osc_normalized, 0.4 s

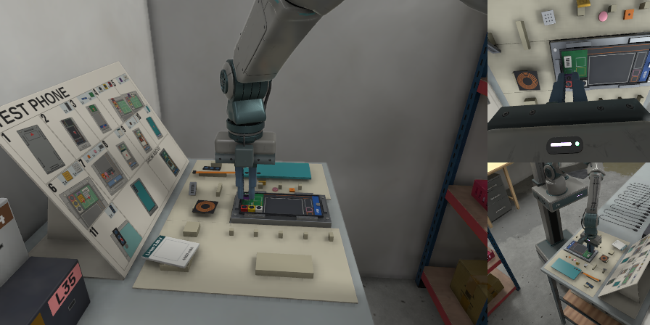R 624 -133 44, 0 0 -100, -94 -33 0, 11. Camera 391 393 390, 37 -82 -44, -91 -41 -1

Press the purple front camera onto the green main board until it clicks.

[-0.001, -0.008, -0.090, -0.003, -0.014, -0.014, 1.00]
